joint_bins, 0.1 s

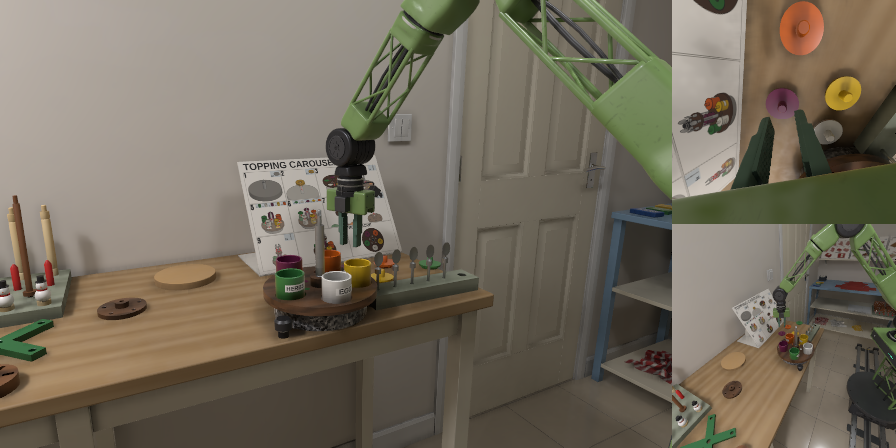R joints 4 40 101 0 39 -100, 860 -52 68, 0 0 -100, -99 -12 0, 28. Torso joints 611. Base. Camera 168 758 376, 66 -72 -23, -74 -67 0

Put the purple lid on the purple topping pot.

128 130 129 128 126 128 68 128 128 128 128
